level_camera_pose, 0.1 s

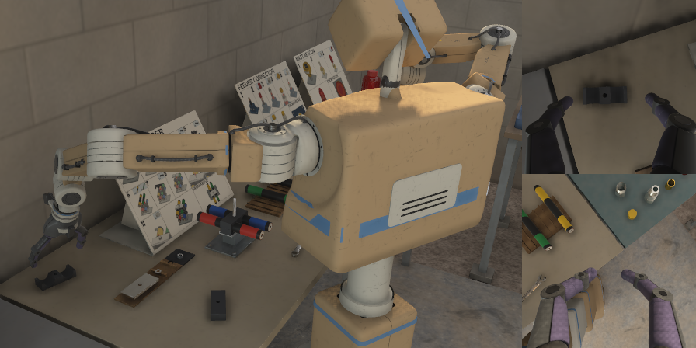R 396 653 1680, -13 94 32, 93 0 37, 35, tips 0 -26 146, 0 25 146. L -467 815 1238, -29 91 28, 69 0 73, 105, tips 0 61 146, 0 -61 146. Base. Camera 894, 2 43 90, 100 -4 0
R599663670487594532593500537035t500500500i500500500 L383704559471591528569500573105t500500500i500500500 B500500500

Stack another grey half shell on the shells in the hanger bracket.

R599663670487594532593500537034 L380707558471591529569500572105i500499501
